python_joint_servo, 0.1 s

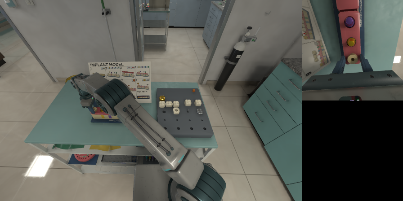R joints -50 60 -4 57 5 64 -42, 510 506 88, -1 1 -100, -100 4 1, 42. Torso joints 586. Base. Camera 2 149 736, 66 -1 -75, -2 -100 0
arm.servo_j([-0.873, 1.048, -0.074, 0.987, 0.087, 1.113, -0.736])
arm.gripper.move(0.042)
torso.move(0.586)
base.move(0.000, 0.000, 0.000)

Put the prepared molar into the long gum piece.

arm.servo_j([-0.872, 1.010, -0.080, 1.007, 0.090, 1.131, -0.712])
